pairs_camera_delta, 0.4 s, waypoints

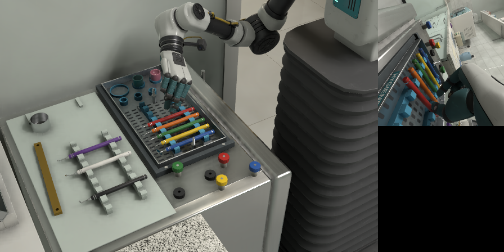R -48 -51 1325, -32 92 21, 48 35 -80, 4, tips 15 33 125, 15 61 126, 6 44 73, -9 40 66, -21 39 59. Base. Camera 901, -1 -75 -67

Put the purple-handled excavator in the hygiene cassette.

position x=-131 y=+41 z=-73 rotation rx=+3.7 ry=-0.2 rz=+1.2 grip=+1 thumb thumb_x=+0 thumb_y=+1 thumb_z=+0 index index_x=+0 index_y=+0 index_z=+0 middle middle_x=+0 middle_y=+0 middle_z=+2 ring ring_x=+0 ring_y=+0 ring_z=+1 little little_x=+1 little_y=+0 little_z=+0 | base forward=+0 left=+0 turn_left=+0.0
